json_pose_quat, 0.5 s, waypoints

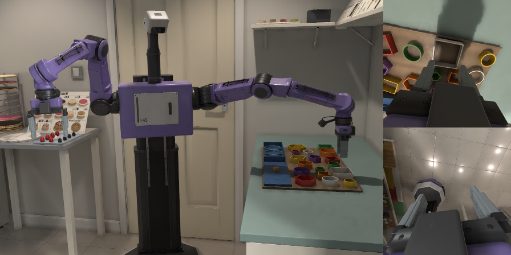R 521 -389 1064, 0 0 -100, 0 -100 0, 94. L 406 757 894, 1 3 -100, 95 -31 0, 52. Camera 1881 -90 1344, -97 14 -20, 14 99 -2
{"right": {"position": [0.521, -0.389, 1.064], "rotation": [0.000, -1.000, 0.000, 0.000], "gripper": 0.094}, "left": {"position": [0.406, 0.757, 0.894], "rotation": [0.008, -0.810, -0.586, -0.011], "gripper": 0.052}}

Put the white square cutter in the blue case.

{"left": {"position": [0.406, 0.759, 0.854], "rotation": [-0.001, -0.808, -0.589, -0.001], "gripper": 0.044}}
